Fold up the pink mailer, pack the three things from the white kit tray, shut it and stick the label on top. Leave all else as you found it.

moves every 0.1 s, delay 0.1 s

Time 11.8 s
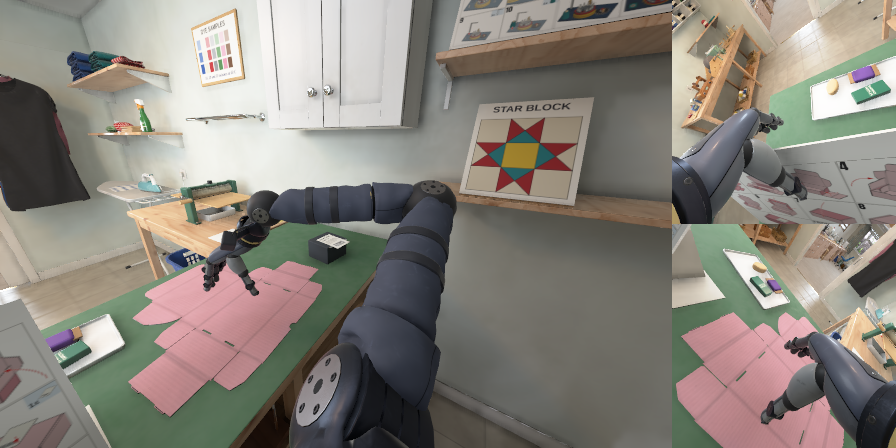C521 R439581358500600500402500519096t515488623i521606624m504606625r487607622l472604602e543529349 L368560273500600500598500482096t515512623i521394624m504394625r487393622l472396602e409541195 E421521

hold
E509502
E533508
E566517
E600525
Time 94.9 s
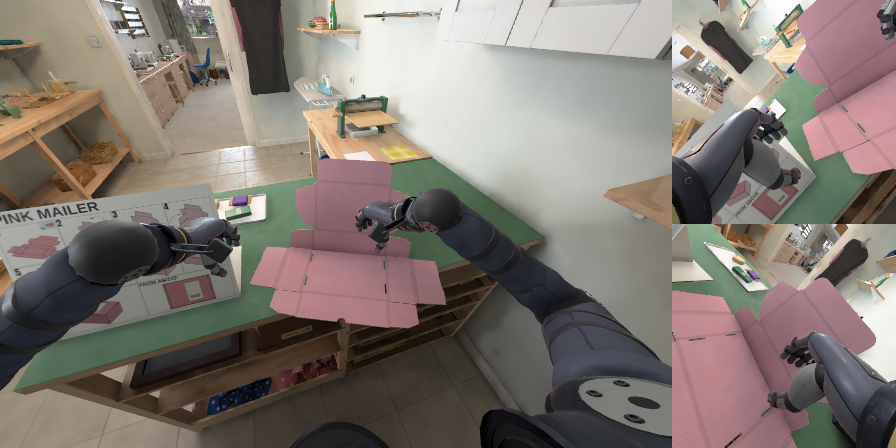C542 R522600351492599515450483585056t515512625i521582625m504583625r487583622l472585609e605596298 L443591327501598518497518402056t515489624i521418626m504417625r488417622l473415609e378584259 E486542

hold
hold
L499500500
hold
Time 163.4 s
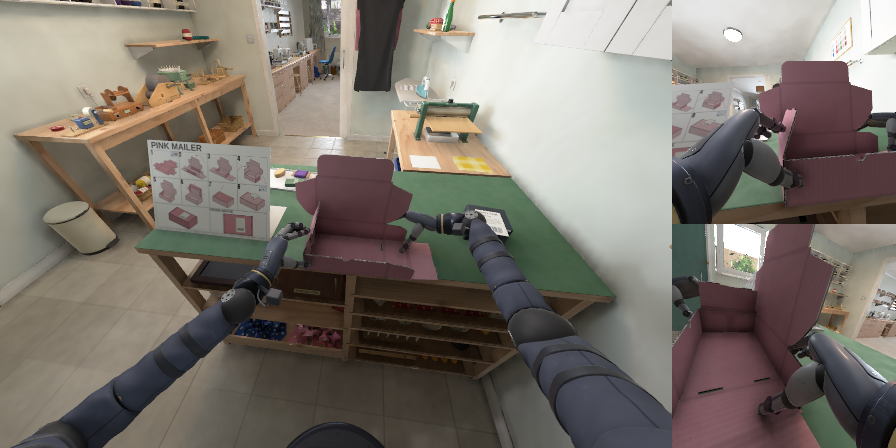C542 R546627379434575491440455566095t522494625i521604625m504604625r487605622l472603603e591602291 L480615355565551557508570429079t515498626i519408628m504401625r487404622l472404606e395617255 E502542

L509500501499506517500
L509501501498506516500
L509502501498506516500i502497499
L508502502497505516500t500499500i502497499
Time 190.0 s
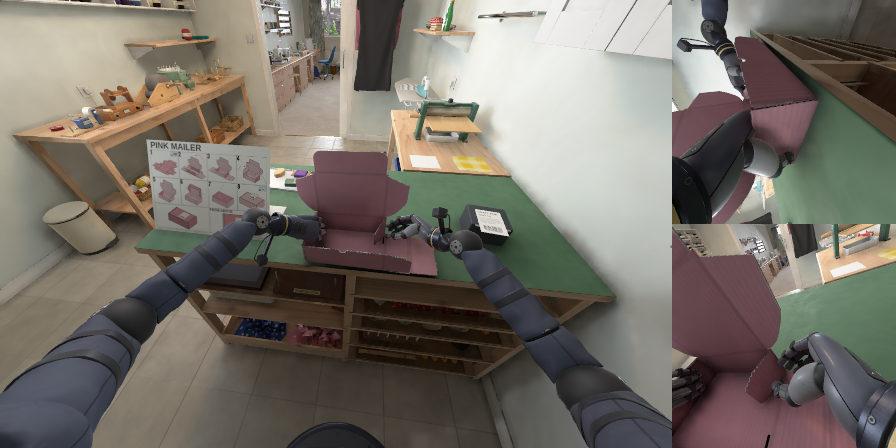C542 R546622378420555522526500597027t515528624i521570625m504569626r487567622l472571609e604610271 L483630384517568571403500523004t515463623i521444624m505444623r487446621l472443609e406599294 E502542

R541500490498499494500i500497501m500499500l500498500
R520500495499499497500
Ri500495500
Rl500498500
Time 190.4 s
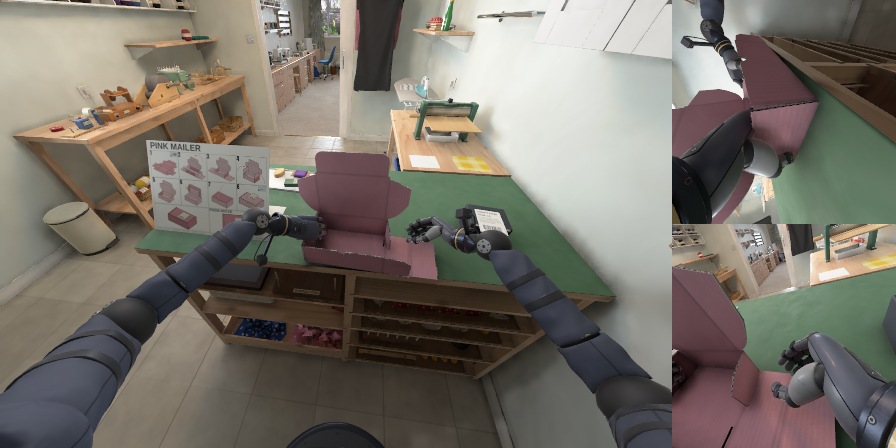C542 R559622375424561520526500597027t515526624i521569626m504568625r487568622l472571609e613605266 L483630384518569570403500524003t514462623i517444624m504444623r488445622l472443609e406599294 E502542

hold
Re497504500
Re490511499 Lt504467482i503518492m500504499r500505498
Re483517499
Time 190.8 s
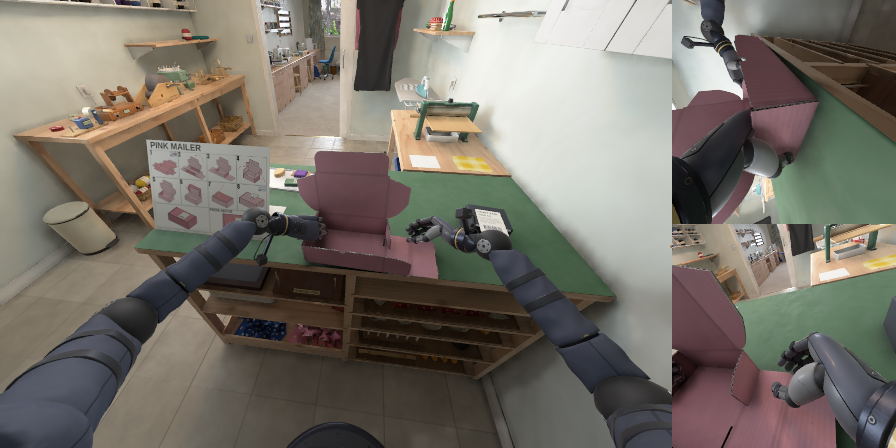C542 R559622375424561520526500597026t515526624i521567625m504568625r487568622l472570609e611607265 L483630384518569570403500525003t514463623i516444624m504444623r488445622l472443609e406599294 E502542

Re480519499
R500501501e480518500
Re487511500
hold
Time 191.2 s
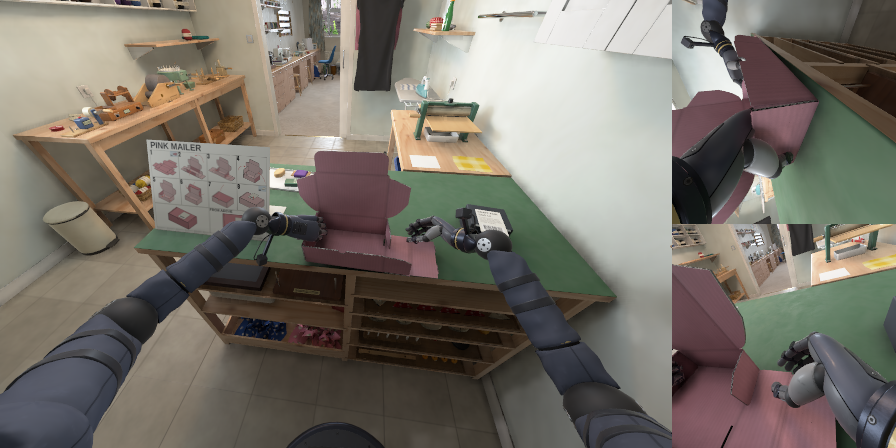C542 R559622375424561520526500597026t515526624i521567625m504568625r487568622l472570609e605613265 L483630384518569570403500525003t514463623i517444624m504444623r487446622l472443609e406599294 E502542

hold
R503493481500500493500t500502501i500497500m500497500r500497500l500497500
R505486460500499488500t501503500m500498500r500495500l500495500
R505484451500499487500t501514497i500492498m500495499l500499500
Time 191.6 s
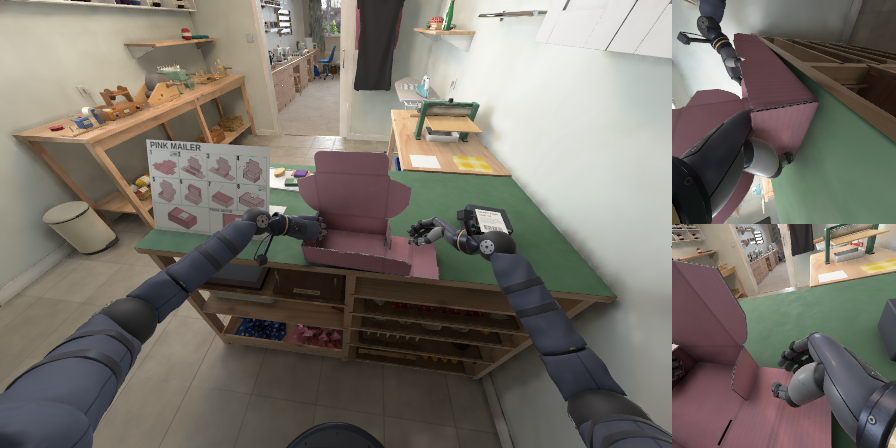C542 R560621369428566521525498597024t515527624i521566626m504566626r487566622l472569609e606613263 L483630383518569570403500525003t514462623i517444624m504444623r487445622l472443609e406599294 E502542

R502489452500499489500t502519494i500489497m500494498r500497500l500499500
R499494452499499491500t502524491i499486496m500492497l500498500
R495498450498499493500t499493502i500504501m500501500r500499500 Li503519491
R490501449498499495500t499493503i500503501m500501501l500497500
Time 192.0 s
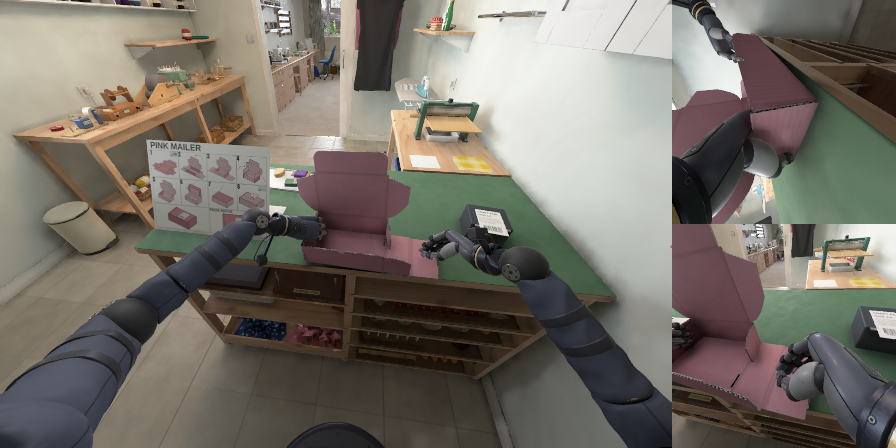C542 R561617349439576520524494597000t516546619i521556623m504559623r487563622l472566609e616610248 L483630384518569570403500525003t514462623i517444624m504444623r487445622l472443609e406599294 E502542

R483503453499499496500t499487505i500505502m500502502
R474507471500499501500t500498501i500500501 Lt503467482i499516493
R468511492500500505500t500503500i500498500m500499500
R472511514500500506500t500503499i500498499
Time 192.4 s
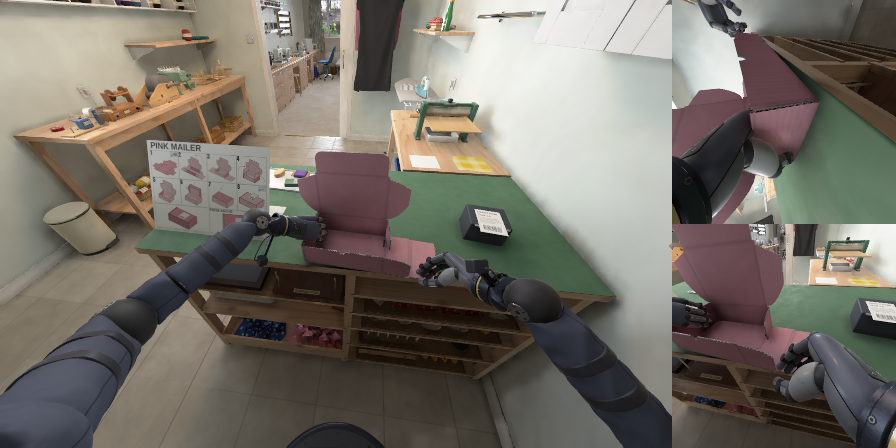C542 R551619333439577520524494597010t515536623i521560625m504561625r487562622l472564609e615612236 L483630384518568571403500524004t515463623i521444624m504444623r487445622l472443609e406599294 E502542

R482507528501499504500t500496501i500503500m500503500r500503500l500503500
R491503529t500491501i500507501m500505500r500504500l500504500
R494500523t500491501i500508501r500504500l500504500
R493500516500500501500t500492501i500507501m500507501r500505500l500505500
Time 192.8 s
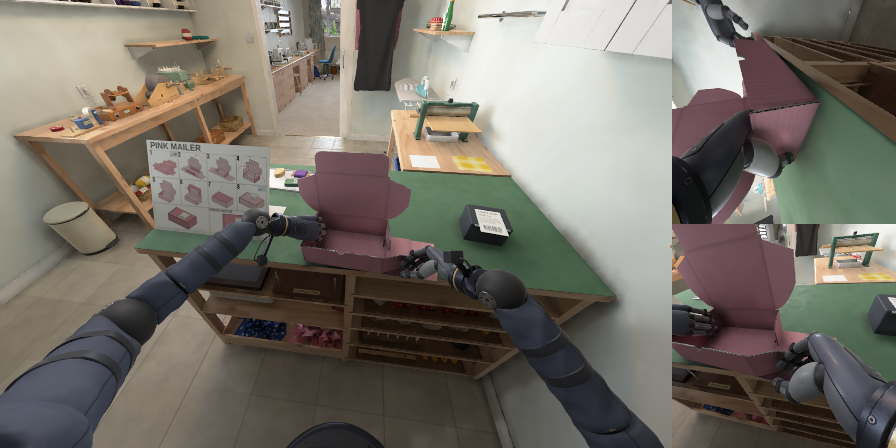C542 R546621343436575520523494597019t515530624i521564625m504565625r487566622l472567609e609617245 L483630384518568571403500525004t515463623i521444625m504444623r487445622l472443609e406599294 E502542

R491500511m500504500
R487501509t500494500i500508500m500505500r500505500l500506500
R482501510i501508500l500504500
R477501510
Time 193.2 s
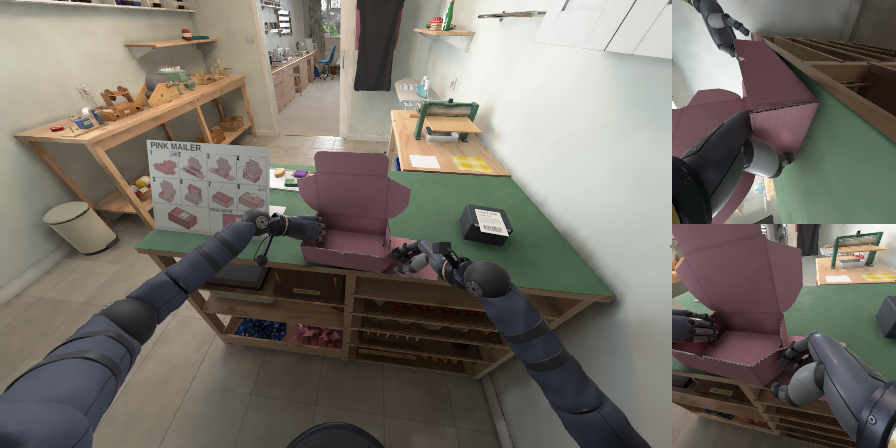C542 R542621347436574520524494597031t515524624i520570625m504570625r487570622l473573609e606618249 L483630384518568571403500525004t515463623i521444625m504444623r487445622l472443609e406599294 E502542

R475501509t500501500i501501500r500498500l500497500
R479501507t500508499i500496500m500498500
R483501505t501516497i500491499m500496499r500495500l500495500
R485502502t503526493i499487497m500494498
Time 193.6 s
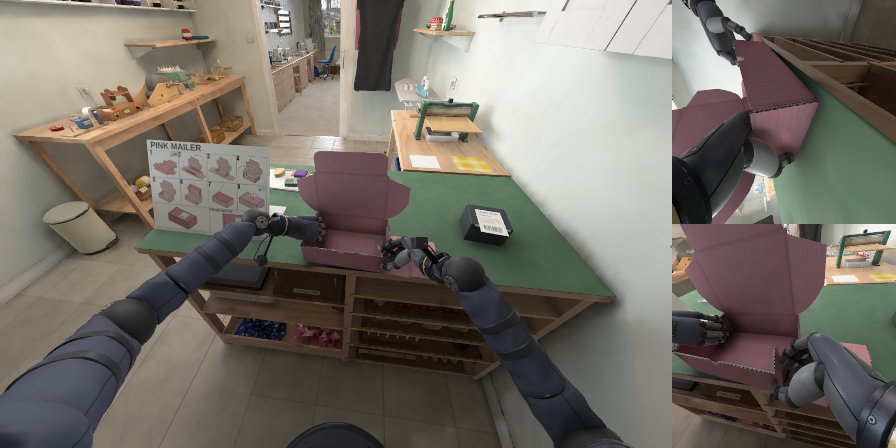C542 R533621350436574520524494597032t514524624i521572625m504570625r487569622l473571609e599622255 L483630384518568571403500525004t515463623i521444625m504444623r487445622l472443609e406599294 E502542

R483503500t504528491i499486496m500494498
R484502500t504525490i499488496m500495498
R488502500t504520491i500489497m500496499
R507501497t503512495
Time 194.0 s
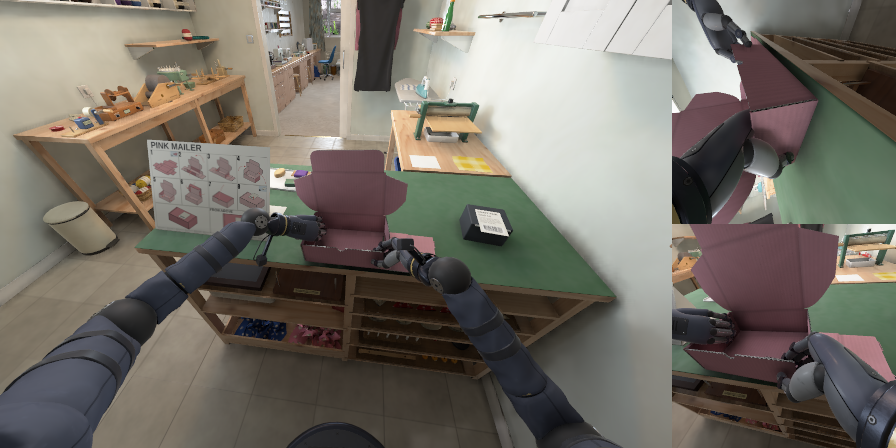C542 R527621349436574520524494597004t514543619i520561622m504564623r487566622l473569609e594624257 L482630385517568571403500524004t515463623i521444624m504444623r487446621l472443609e406599294 E502542

R525500494i500489497m500496500r500496500l500496500
R541498491t501507498i500489497r500495500l500495500
R551496488t499503500i500495499m500499501r500496500l500496500
R552495487t499497501i500503501m500502500r500501500l500501500
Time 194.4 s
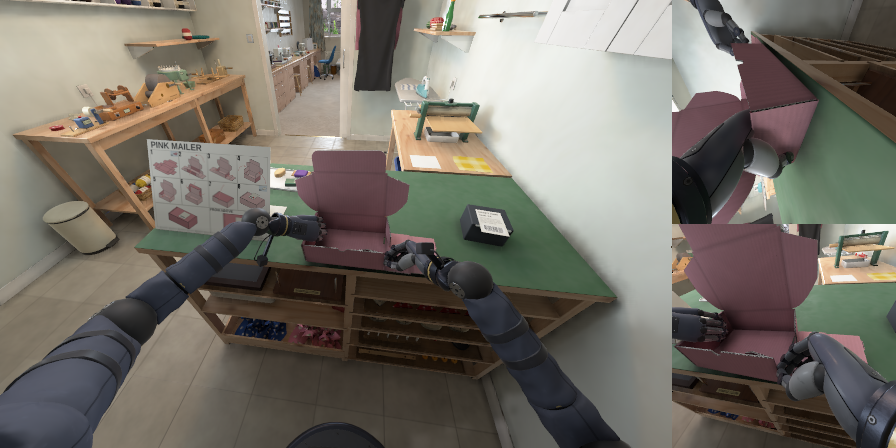C542 R538621346436574520524494597000t517548618i521556622m504560623r487562622l473565609e601621251 L483630384518568571403500524004t515463623i521444625m504444623r487446621l472443609e406599294 E502542

R545494488t500486504i500510502m500507501r500506500l500506500
R527496493t499483504i500508502m500506501
R509498498t499485504i500506502m500504502
Rt499490502i500503501m500502501l500501500
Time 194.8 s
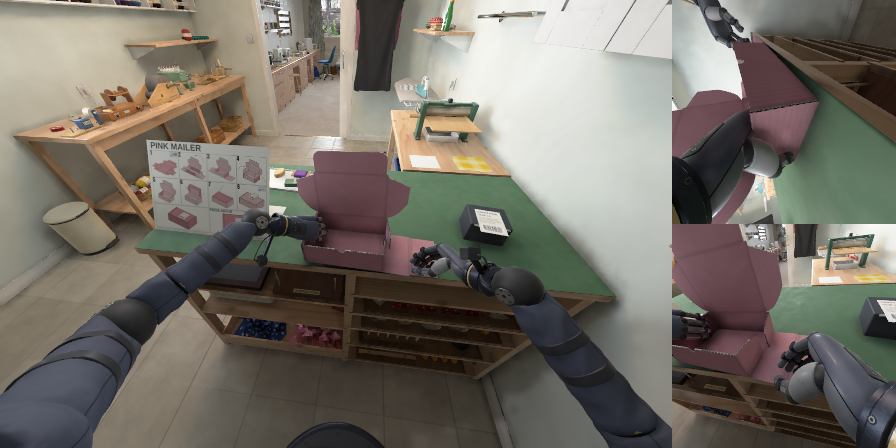C542 R553619341436574520524494597019t515532623i521565625m504566624r487568622l473570609e614613241 L483630384518568571403500524004t515463623i521444625m504444623r487446622l472443609e406599294 E502542

Rm500501501
R500501501t500497501
hold
R501501502500498499500t500497500i500502500m500502500r500502500l500501500
